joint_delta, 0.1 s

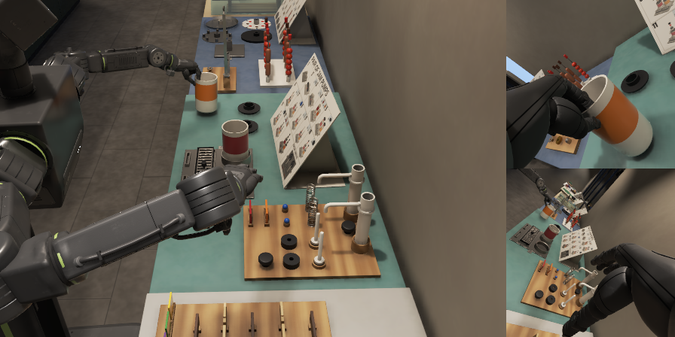R joints 132 75 -118 92 148 -70 -59, 475 -302 411, 11 32 -94, 30 89 34, 81, tips 13 -10 103, 18 89 104, 3 90 105, -11 90 102, -24 88 86. L joints -42 67 41 71 80 -26 -6, 379 743 134, 27 15 -95, -82 -48 -31, 0, tips 12 -35 104, 20 -43 105, 6 -45 105, -9 -33 52, -17 -33 47. Torso joints 754. Base. Camera 458 -961 957, 6 81 -58, 100 -8 -1

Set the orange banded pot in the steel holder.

Rt500500500i500500500m500500500r500500500l500500500 L478498553521482467514500t508463474i494519489m498522485r500500498l500500499
